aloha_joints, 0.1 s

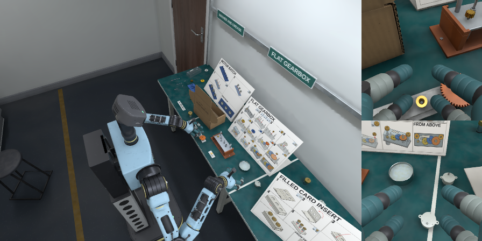R joints -9 51 8 135 39 -64 112, 498 -290 155, 79 14 -60, 17 -98 0, 39, tips 19 -28 131, 19 28 131, -19 28 131, -19 -28 131. L joints 6 42 -31 122 14 -50 121, 517 153 39, 76 -27 -59, -34 -94 -1, 19, tips 19 18 131, 19 -17 131, -19 -17 131, -19 18 131. Torso joints 662. Base. Camera 52 -655 1259, 24 60 -76, 91 -42 -4
[0.100, 0.740, -0.549, 2.121, 0.244, -0.877, 2.109, 0.17, 0.019, 0.018, 0.131, 0.019, -0.017, 0.131, -0.019, -0.017, 0.131, -0.019, 0.018, 0.131, -0.164, 0.883, 0.143, 2.360, 0.681, -1.123, 1.962, 0.35, 0.019, -0.028, 0.131, 0.019, 0.028, 0.131, -0.019, 0.028, 0.131, -0.019, -0.028, 0.131, 0.662, 0.000, 0.000, 0.000]

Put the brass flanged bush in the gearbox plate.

[0.100, 0.740, -0.549, 2.120, 0.244, -0.874, 2.109, 0.08, 0.019, 0.013, 0.131, 0.019, -0.012, 0.131, -0.019, -0.012, 0.131, -0.019, 0.014, 0.131, -0.164, 0.883, 0.143, 2.360, 0.681, -1.123, 1.962, 0.35, 0.019, -0.028, 0.131, 0.019, 0.028, 0.131, -0.019, 0.028, 0.131, -0.019, -0.028, 0.131, 0.662, 0.000, 0.000, 0.000]
